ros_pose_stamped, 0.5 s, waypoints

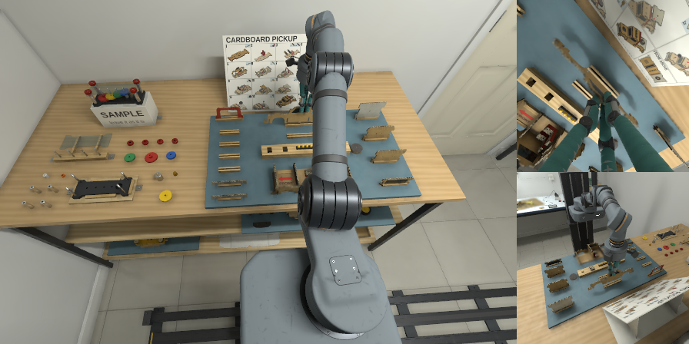R 720 -58 119, 0 0 -100, 100 0 0, 11. Base. Camera 11 164 775, 54 -3 -84, -6 -100 0
pose: {position: {x: 0.7195, y: -0.0578, z: 0.1194}, orientation: {x: 0.706, y: 0.708, z: 0.000, w: 0.001}}
gripper: {position: 0.0106}
base: {forward: 0.0000, left: 0.0000, turn_left: 0.000}

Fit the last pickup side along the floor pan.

pose: {position: {x: 0.6080, y: -0.0566, z: 0.1647}, orientation: {x: 0.704, y: 0.711, z: -0.001, w: -0.003}}
gripper: {position: 0.0077}
